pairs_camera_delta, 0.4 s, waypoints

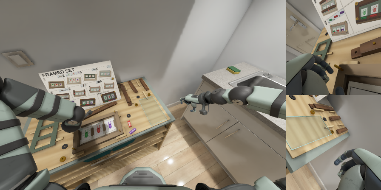R 266 74 586, 0 69 73, -58 -60 56, 39, tips 12 4 96, 13 74 97, 6 36 62, -8 34 55. L -388 193 561, -3 62 78, 95 27 -18, 20, tips 13 -16 90, 14 -61 92, 6 -36 62, -9 -33 56. Base. Head 0 47. Camera 1450, 0 -68 -73

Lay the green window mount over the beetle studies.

R: position x=-2 y=+0 z=-1 rotation rx=-0.1 ry=-0.1 rz=-0.3 grip=+1 thumb thumb_x=+0 thumb_y=+0 thumb_z=+0 index index_x=+0 index_y=+0 index_z=+0 middle middle_x=+0 middle_y=+0 middle_z=-1 ring ring_x=+0 ring_y=+0 ring_z=-1 | L: position x=-92 y=+16 z=-9 rotation rx=-2.8 ry=+14.3 rz=+16.7 grip=-1 thumb thumb_x=+0 thumb_y=+1 thumb_z=+0 index index_x=+0 index_y=+2 index_z=+0 middle middle_x=-1 middle_y=+0 middle_z=+0 ring ring_x=+0 ring_y=+0 ring_z=+1 | base forward=+0 left=+0 turn_left=+0.0
